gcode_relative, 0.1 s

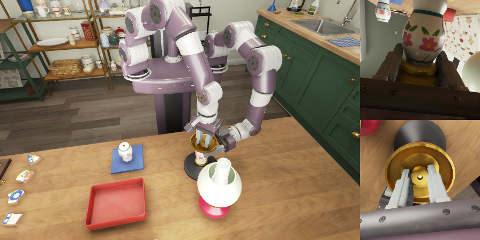R 427 40 965, 0 0 -100, -71 -70 0, 27. L 427 40 924, 17 -96 -21, 99 17 1, 55. Base. Camera 901 -139 1525, -73 13 -67, 18 98 0

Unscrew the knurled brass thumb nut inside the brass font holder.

T1 G91 G1 X0.0 Y0.0 Z0.0 A0.0 B0.0 C12.7 S17.0
T2 G91 G1 X0.0 Y0.0 Z0.0 A0.0 B0.0 C0.0 S51.0
